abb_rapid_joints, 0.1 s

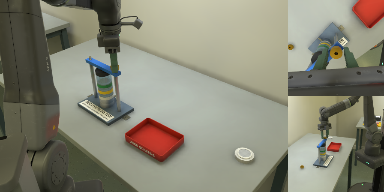R joints 19 24 87 0 69 -106, 466 -204 202, 0 0 -100, -100 4 0, 37. Torso joints 457. Camera -444 -193 668, 83 -10 -55, -14 -99 -4
MoveAbsJ [18.5,24.1,86.7,0.1,69.3,-106.0], vmax, fine, tool0;
g_MoveTo 37.3;
Set_torso [456.9];

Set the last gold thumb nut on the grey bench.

MoveAbsJ [18.5,24.0,86.7,0.2,69.3,-75.5], vmax, fine, tool0;
